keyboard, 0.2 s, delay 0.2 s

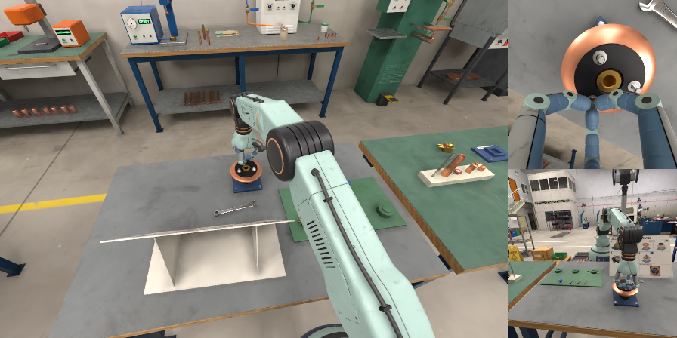R -36 598 616, 0 100 0, -95 0 -30, 8, tips 0 -11 132, 10 6 132, -11 6 132. Base. Camera 1551, 0 73 69, 100 0 0

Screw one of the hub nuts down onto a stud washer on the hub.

> e24 x8
